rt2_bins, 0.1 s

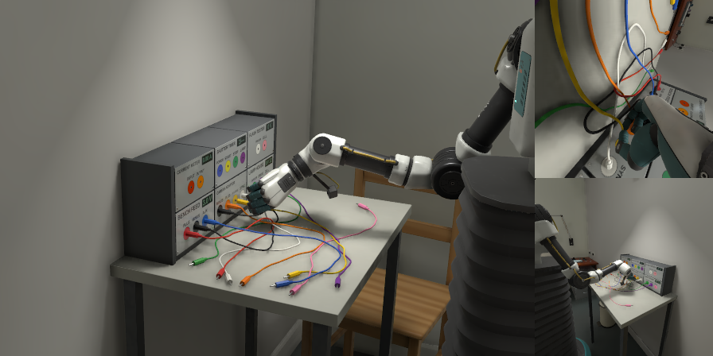R 618 -296 46, 81 -31 -50, 19 94 -27, 0, tips 18 39 106, 19 54 107, 6 43 74, -10 40 65, -22 39 59. Base. Camera 341 1275 621, 14 -94 -30, -99 -16 2

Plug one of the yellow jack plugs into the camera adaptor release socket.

0 128 128 128 128 128 128 255 129 133 126 129 123 126 128 127 126 128 129 126 129 128 126 128 128 128
